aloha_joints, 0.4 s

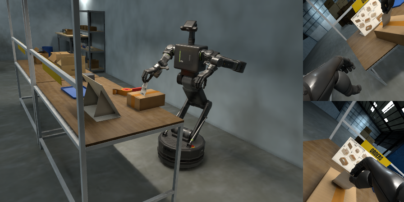R joints 54 -4 -44 80 164 86 -128, 632 1 993, 39 -10 -92, 90 -19 40, 0, tips 15 43 124, 21 54 125, 4 54 125, -12 49 121, -28 51 110. L joints 59 78 -48 96 87 -60 -6, 497 431 1021, 8 -1 -100, -94 34 -8, 52, tips 15 -13 125, 21 -80 125, 4 -81 125, -13 -81 122, -27 -83 110. Torso joints 306. Base. Camera 2060 1303 1491, -72 -62 -32, -66 75 5
[1.037, 1.361, -0.834, 1.680, 1.526, -1.040, -0.097, 0.54, 0.015, -0.013, 0.125, 0.021, -0.080, 0.125, 0.004, -0.081, 0.125, -0.013, -0.081, 0.122, -0.027, -0.083, 0.110, 0.944, -0.070, -0.774, 1.401, 2.857, 1.500, -2.227, 0.00, 0.015, 0.043, 0.124, 0.021, 0.054, 0.125, 0.004, 0.054, 0.125, -0.012, 0.049, 0.121, -0.028, 0.051, 0.110, 0.306, 0.000, 0.000, 0.000]

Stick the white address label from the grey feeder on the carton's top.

[1.037, 1.362, -0.834, 1.680, 1.526, -1.040, -0.097, 0.55, 0.015, -0.014, 0.125, 0.021, -0.080, 0.125, 0.004, -0.081, 0.125, -0.013, -0.081, 0.122, -0.027, -0.083, 0.110, 0.955, -0.112, -0.693, 1.353, 2.860, 1.497, -2.296, 0.00, 0.016, 0.055, 0.119, 0.021, 0.046, 0.122, 0.004, 0.050, 0.123, -0.012, 0.049, 0.121, -0.028, 0.051, 0.110, 0.307, 0.000, 0.000, 0.000]
